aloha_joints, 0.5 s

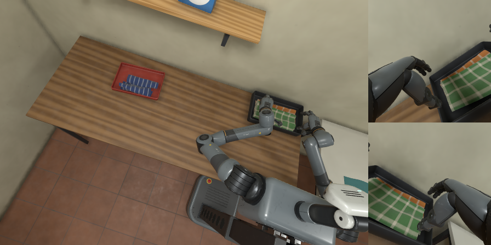R joints 20 34 -30 115 7 -65 47, 624 -147 152, 31 9 -95, 95 4 32, 80, tips 17 -2 124, 28 94 125, 6 95 125, -13 41 66. L joints 26 38 -41 116 3 -71 63, 613 106 154, 32 -9 -94, -95 -4 -31, 80, tips 17 2 124, 28 -94 125, 6 -95 125, -13 -40 67. Torso joints 705. Base. Camera -64 500 1146, 35 3 -94, 37 -92 11
[0.460, 0.666, -0.718, 2.018, 0.047, -1.232, 1.106, 0.83, 0.017, 0.002, 0.124, 0.028, -0.094, 0.125, 0.006, -0.095, 0.125, -0.013, -0.040, 0.067, 0.344, 0.601, -0.522, 2.003, 0.120, -1.143, 0.816, 0.83, 0.017, -0.002, 0.124, 0.028, 0.094, 0.125, 0.006, 0.095, 0.125, -0.013, 0.041, 0.066, 0.705, 0.000, 0.000, 0.000]

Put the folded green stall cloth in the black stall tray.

[0.224, 0.793, -0.688, 2.265, -0.159, -1.162, 1.168, 0.83, 0.017, 0.002, 0.124, 0.028, -0.095, 0.125, 0.006, -0.095, 0.124, -0.013, -0.040, 0.067, 0.113, 0.653, -0.519, 2.246, -0.097, -1.090, 0.897, 0.83, 0.017, -0.001, 0.124, 0.028, 0.094, 0.125, 0.006, 0.095, 0.125, -0.013, 0.041, 0.066, 0.705, 0.000, 0.000, -0.001]
